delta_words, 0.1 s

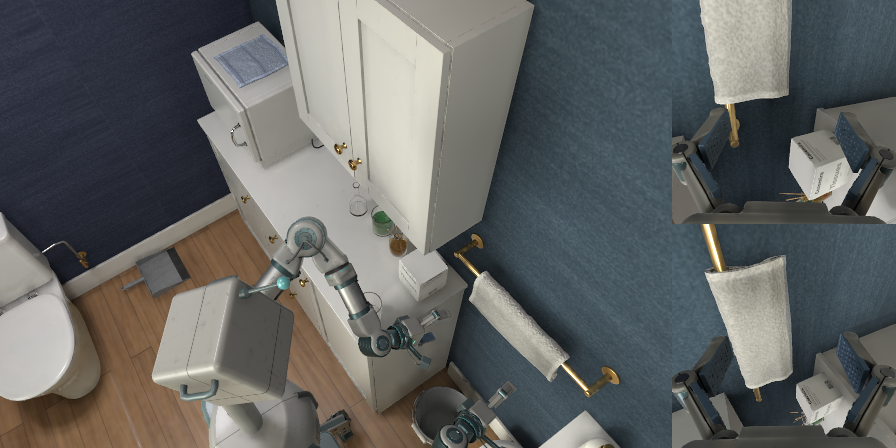R 291 1356 375, 69 42 59, -35 91 -23, 96. L 163 1360 571, 83 42 37, -36 90 -23, 96. Base. Camera 1600, -8 83 56, 100 9 0

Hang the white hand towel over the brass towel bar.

done
